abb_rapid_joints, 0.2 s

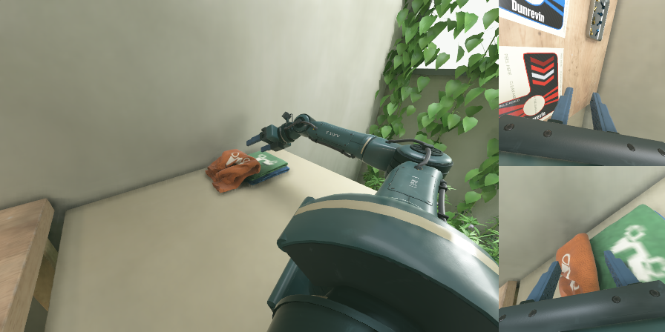R joints 93 105 -90 83 -62 40 3, 440 -662 124, 85 0 -52, -32 -80 -52, 71. L joints 135 72 -116 120 83 -53 -60, 512 263 222, 75 -26 -61, 54 -28 79, 30. Torso joints 267. Base. Head -56 28. Camera 80 -76 403, 49 -73 -47, -83 -56 0
T_ROB_R: MoveAbsJ [92.7,104.7,-89.8,83.4,-62.1,39.7,2.7], vmax, fine, tool0;
T_ROB_R: g_MoveTo 71.4;
T_ROB_L: MoveAbsJ [134.7,71.6,-115.5,119.5,82.7,-52.6,-60.2], vmax, fine, tool0;
T_ROB_L: g_MoveTo 30.0;
Set_torso [267.3];
Set_base [0.0,0.0,0.0];
Set_head [-56.1,28.1];

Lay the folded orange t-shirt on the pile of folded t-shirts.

T_ROB_R: MoveAbsJ [94.2,102.2,-92.2,78.0,-55.1,42.3,-2.4], vmax, fine, tool0;
